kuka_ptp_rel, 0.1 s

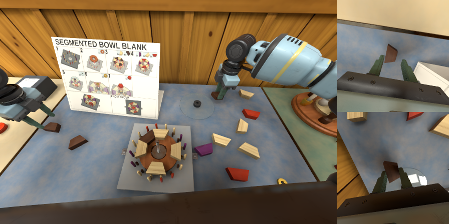R joints 116 41 -87 81 86 -89 -46, 600 -272 59, 1 0 -100, -100 8 -1, 33. L joints 127 70 -102 95 91 -84 -79, 503 461 59, -1 1 -100, 98 -22 -1, 47. Torso joints 353. Base. Head -4 53. Camera 207 -6 455, 60 -4 -80, -7 -100 0

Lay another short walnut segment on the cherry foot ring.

R: PTP_REL {A1 0.09, A2 -0.03, A3 0.60, A4 4.97, A5 -0.07, A6 -0.78, A7 9.33}
R: GRIP(0.0)
